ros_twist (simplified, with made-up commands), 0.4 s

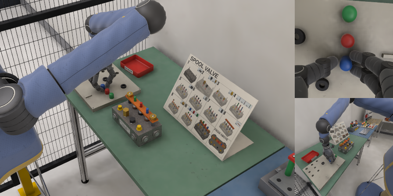R 641 105 22, 0 0 -100, -99 12 0, 22, tips 0 -23 176, 15 20 177, -15 23 178. Base. Camera -191 -1191 1174, 51 59 -63, 75 -66 0

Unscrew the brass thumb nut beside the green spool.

twist: {linear: {x: -0.001, y: -0.041, z: 0.111}, angular: {x: 0.00, y: 0.00, z: -0.16}}
gripper: {position: 0.034}
thumb: {thumb_x: 0.000, thumb_y: -0.012, thumb_z: 0.000}
index: {index_x: 0.000, index_y: 0.014, index_z: 0.000}
middle: {middle_x: 0.000, middle_y: 0.008, middle_z: 0.000}
cmd_vel: {linear: {x: 0.000, y: 0.000}, angular: {z: 0.000}}
